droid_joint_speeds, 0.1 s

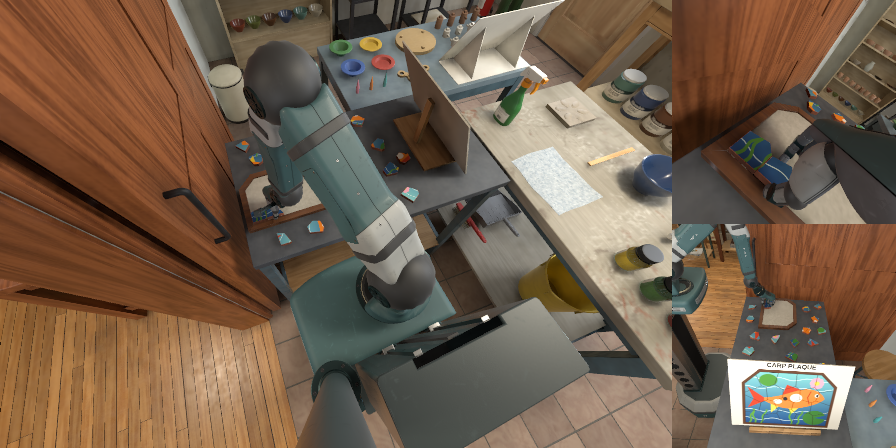R joints -20 44 129 -26 21, 477 176 30, -10 19 -98, 99 5 -9, 21, tips 15 21 125, 15 70 126, 7 44 69. Torso joints 727. Base. Camera -3 149 817, 40 -17 -90, -40 -92 0

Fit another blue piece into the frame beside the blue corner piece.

[-0.01, 0.00, 0.01, -0.01, 0.01, 0.94, 0.000, 0.000, 0.000, 0.000, 0.000, 0.000, 0.000, 0.000, 0.000, 0.000, 0.000, 0.000, 0.00]
